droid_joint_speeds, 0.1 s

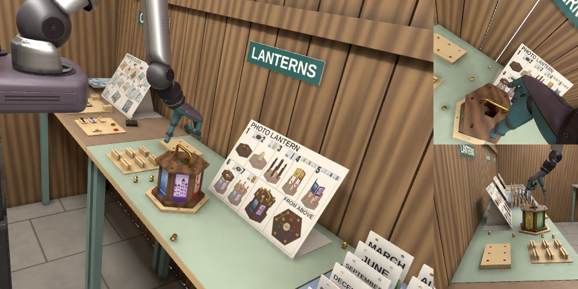R joints -13 47 -19 129 -26 -36 29, 461 2 225, 1 4 -100, 100 5 1, 71, tips 15 -12 123, 15 104 124, 6 43 75, -10 41 66, -21 39 60. Torso joints 976. Base. Camera -32 -948 646, 51 78 -37, 86 -48 16

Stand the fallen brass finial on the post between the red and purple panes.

[0.41, 0.09, -0.10, 0.07, -0.59, -0.37, -0.12, 0.44, -0.004, 0.054, 0.001, 0.000, -0.044, 0.003, 0.000, 0.000, 0.000, 0.000, 0.000, 0.000, 0.000, 0.000, 0.000, -0.001, 0.000, 0.000, 0.00]
